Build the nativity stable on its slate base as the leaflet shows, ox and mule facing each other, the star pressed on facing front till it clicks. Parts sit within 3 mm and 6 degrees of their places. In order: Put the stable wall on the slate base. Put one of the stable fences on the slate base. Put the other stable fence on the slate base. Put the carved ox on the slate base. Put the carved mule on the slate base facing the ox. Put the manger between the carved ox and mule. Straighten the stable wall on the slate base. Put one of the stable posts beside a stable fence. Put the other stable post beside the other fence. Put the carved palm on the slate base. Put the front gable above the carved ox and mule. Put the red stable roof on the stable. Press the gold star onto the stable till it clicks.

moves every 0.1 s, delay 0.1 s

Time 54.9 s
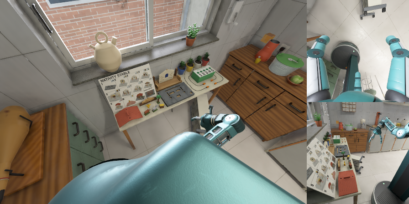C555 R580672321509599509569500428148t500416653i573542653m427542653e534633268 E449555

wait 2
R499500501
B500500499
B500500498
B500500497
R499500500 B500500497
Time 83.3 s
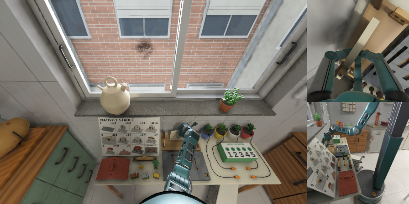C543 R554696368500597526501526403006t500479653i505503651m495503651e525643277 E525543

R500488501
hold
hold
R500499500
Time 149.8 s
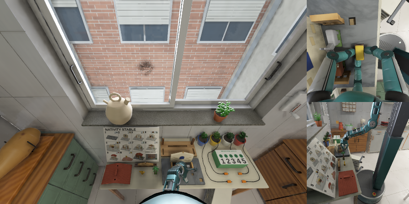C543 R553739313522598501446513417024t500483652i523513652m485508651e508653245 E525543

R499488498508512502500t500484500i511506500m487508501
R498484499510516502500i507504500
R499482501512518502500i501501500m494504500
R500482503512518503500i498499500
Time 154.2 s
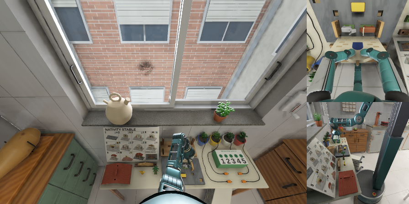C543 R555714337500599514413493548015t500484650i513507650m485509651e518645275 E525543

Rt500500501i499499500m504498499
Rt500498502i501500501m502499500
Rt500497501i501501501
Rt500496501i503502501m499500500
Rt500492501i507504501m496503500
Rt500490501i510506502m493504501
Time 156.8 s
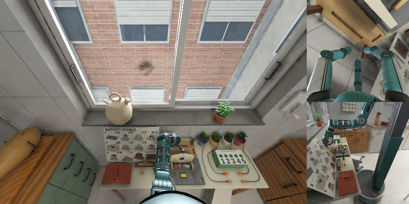C543 R535711362502594535402509481037t500473652i523513653m477514652e510647273 E525543

R479513524496482505500
R482510520497485505500
R484509516497488505500
R488506511498491504500
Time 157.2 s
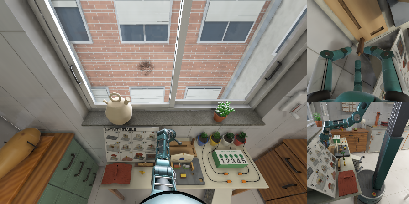C543 R526716372488595529409502458037t500473652i523513653m477514652e511642284 E525543

R492503507499494502500
R496502503500496501500
R497501502
R499501500
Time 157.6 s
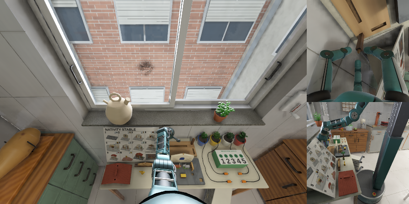C543 R523718374483595526413498450037t500473652i523513653m477514652e511638289 E525543

hold
hold
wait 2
R500499500e500506498
Re500512496
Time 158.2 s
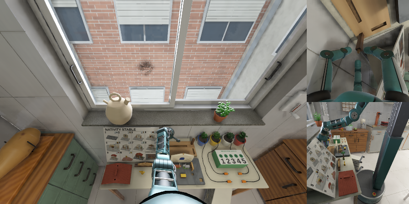C543 R522718375483595526413498450037t500473652i523513653m477514652e511638290 E525543

Re500517494
R500499500e500519495
Re500521495
Re500522495
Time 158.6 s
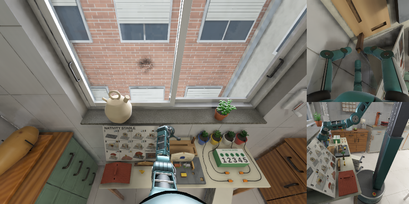C543 R522712375483595526413498450037t500473652i523513653m477514652e511639288 E525543

Re500522496
Re500521498
Re500521499
Re500521499
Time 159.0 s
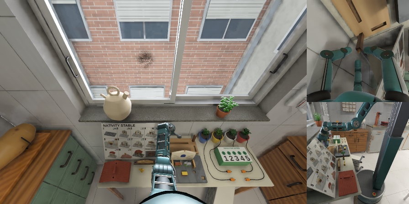C543 R523704375483595526413499451037t500473652i523513653m477514652e511640286 E525543

Re500521500
R500501500e500519501
Re500515501
Re500511501
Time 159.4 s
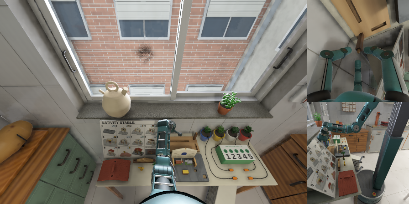C543 R522696374483595526413498451037t500473652i523513653m477514652e511640285 E525543

hold
hold
hold
hold
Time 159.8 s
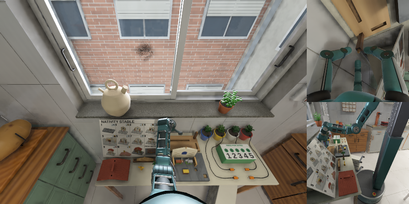C543 R522693375483595526413498451037t500473652i523513653m477514652e511641285 E525543

hold
R500508501t500504500i497498500m503498500
R499515501499500500500t500503499i495497498m504498499
R499517502t500501500i498499500m501499500
R499516502t500502500i497498499m502499499
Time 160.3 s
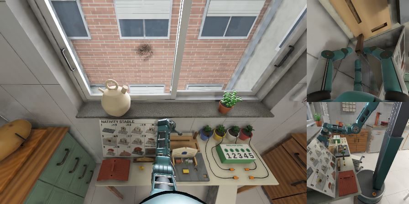C543 R522697375483595525413498451032t500475652i521512652m479512652e511641286 E525543

R499512501t500506498i492496497m508496497
R499507501t500499500i499500500m500500501
R500502501t500504499i495497498m505497498
Rt500498502i504502502m497502502
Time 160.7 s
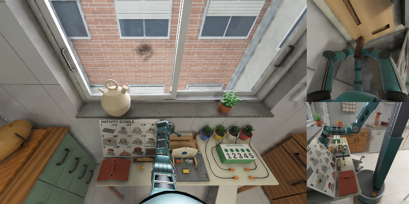C543 R522702375483595525413498450022t500479651i516509650m483510651e511640287 E525543

hold
Rt500498501
Rt500502500i499500501m501499501
Rt500505500i496498500m504498500
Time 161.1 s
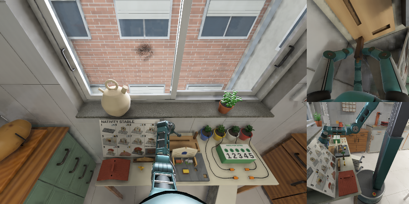C543 R522702376483595525413498450028t500477653i519511652m481511652e511640287 E525543

Rt500505500
Rt500505500i496497500m505497500
Rt500505500i496498500m504498500
Rt500503500i496498500m502499500
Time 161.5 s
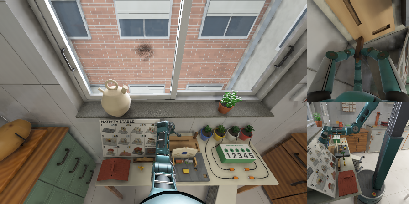C543 R522702375483595525413498451019t500482653i515509652m484509653e511640287 E525543

Rt500503498i496498498m504498497
Rt500506496i493496495m508495495
R500499500t500509495i489494493m512493493
R500493500i490494494
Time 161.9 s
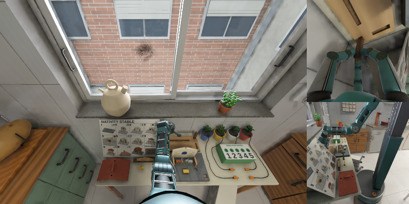C543 R522702375483595525413498451016t500483652i514508652m485508652e511640287 E525543

R500487500
R500486500m510494495
R500490500
R500495500
